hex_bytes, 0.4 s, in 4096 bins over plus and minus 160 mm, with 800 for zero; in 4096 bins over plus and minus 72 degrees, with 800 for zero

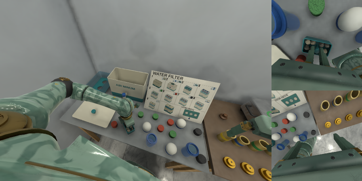R 421 370 86, 0 100 0, 91 0 -41, 110. L -52 592 239, 1 100 0, 48 0 -88, 17. Base. Head 24 48. Camera 641, 0 74 67, 100 0 0

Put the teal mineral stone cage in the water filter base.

8008008008008008000008028085508007FF7C7FFF800800800800800
